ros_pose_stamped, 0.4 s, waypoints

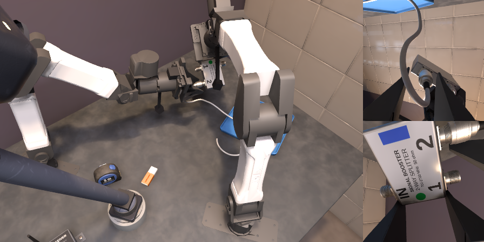R 467 -104 198, 60 32 -73, -49 87 -2, 59. L 388 -90 149, 56 -81 -16, 82 51 25, 42. Camera -240 -221 783, 60 17 -78, 28 -96 0
right_pose: {position: {x: 0.4668, y: -0.1037, z: 0.1984}, orientation: {x: -0.241, y: 0.899, z: 0.083, w: 0.356}}
right_gripper: {position: 0.0594}
left_pose: {position: {x: 0.3882, y: -0.0896, z: 0.1490}, orientation: {x: 0.438, y: 0.624, z: -0.227, w: 0.606}}
left_gripper: {position: 0.0417}

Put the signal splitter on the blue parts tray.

right_pose: {position: {x: 0.4668, y: -0.1036, z: 0.1984}, orientation: {x: -0.241, y: 0.899, z: 0.083, w: 0.356}}
right_gripper: {position: 0.0494}
left_pose: {position: {x: 0.3895, y: -0.0884, z: 0.1513}, orientation: {x: 0.229, y: 0.723, z: -0.471, w: 0.451}}
left_gripper: {position: 0.0416}
